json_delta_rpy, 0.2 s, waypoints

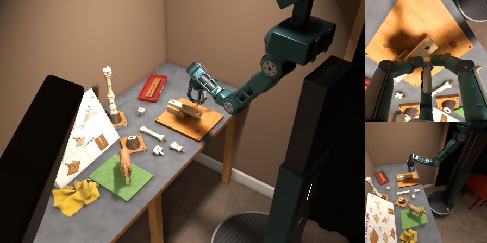R 543 -97 959, 1 0 -100, -38 92 0, 16, tips 0 -14 152, 16 9 152, -15 9 152. Base. Camera -532 1209 2252, 51 -56 -65, -74 -67 0

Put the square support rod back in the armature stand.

{"arm": {"position": {"x": 3.6, "y": 0.8, "z": -1.7}, "rotation": {"roll": 0.2, "pitch": 0.2, "yaw": 0.0}, "grip": 0.02, "thumb": {"thumb_x": 0.0, "thumb_y": 10.9, "thumb_z": -5.1}, "index": {"index_x": -14.0, "index_y": -4.0, "index_z": -7.0}, "middle": {"middle_x": 14.0, "middle_y": -4.0, "middle_z": -7.0}}}
